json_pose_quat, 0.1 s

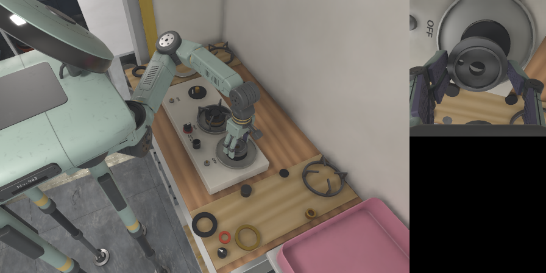R 546 -160 930, -1 0 -100, 99 16 -1, 76. Base. Camera 112 -599 1763, 34 51 -79, 83 -56 -1
{"arm": {"position": [0.546, -0.160, 0.930], "rotation": [0.002, -0.649, -0.761, 0.002], "gripper": 0.076}, "base": [0.000, 0.000, 0.000]}

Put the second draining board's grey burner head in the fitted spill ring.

{"arm": {"position": [0.557, -0.150, 0.917], "rotation": [0.002, -0.618, -0.786, -0.002], "gripper": 0.067}}
